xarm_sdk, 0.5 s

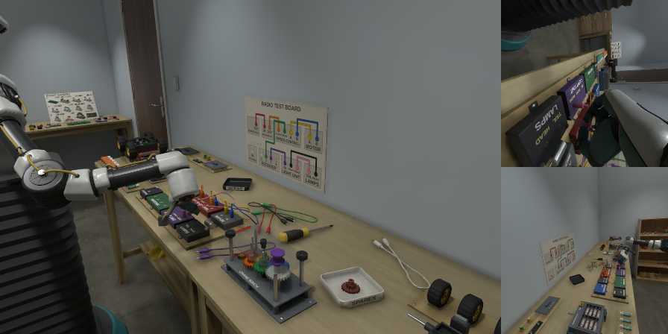R 472 -444 73, 63 23 -75, -29 96 6, 0, tips 19 36 106, 19 56 108, 7 45 62, -10 44 56, -23 43 51. Base. Camera 81 -1365 533, 53 79 -31, 82 -56 -3
arm.set_servo_cartesian([472.0, -443.7, 73.0, 175.8, 41.6, -166.2])
arm.set_gripper_position(0)
arm.move_thumb(18.7, 35.7, 105.8)
arm.move_index(18.5, 56.4, 108.2)
arm.move_middle(6.6, 45.0, 61.8)
arm.move_ring(-10.0, 43.7, 55.6)
arm.move_little(-22.6, 42.6, 50.6)
base.move(0.0, 0.0, 0.0)

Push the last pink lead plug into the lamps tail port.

arm.set_servo_cartesian([480.6, -450.1, 65.5, 172.2, 58.0, -168.9])
arm.set_gripper_position(5)
arm.move_thumb(20.0, 47.7, 98.6)
arm.move_index(20.7, 45.1, 101.8)
arm.move_middle(6.6, 45.2, 61.4)
arm.move_ring(-10.1, 43.7, 55.0)
arm.move_little(-22.3, 42.6, 50.7)
base.move(0.2, 0.1, 0.0)
